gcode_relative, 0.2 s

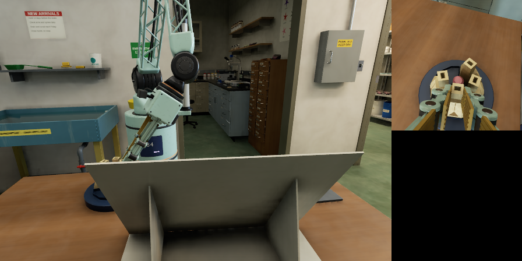R 611 -31 115, 12 -58 -81, -98 -17 -2, 19. Camera 1265 103 399, -95 12 -29, 14 99 -2

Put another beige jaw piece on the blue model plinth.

G91 G1 X-0.4 Y-0.7 Z-1.5 A0.0 B0.0 C0.0 S8.4
